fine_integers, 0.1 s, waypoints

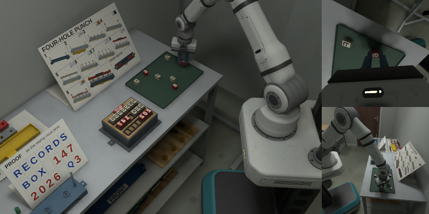R 396 -434 797, 0 -1 -100, -99 13 0, 21. Base. Camera 440 863 1948, 3 -66 -75, -100 -5 1
39572,-43398,79651,20728,-23571,86,2084,0,0,0

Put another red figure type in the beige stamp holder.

40476,-41506,85070,20731,-23570,97,0,-81,0,-1
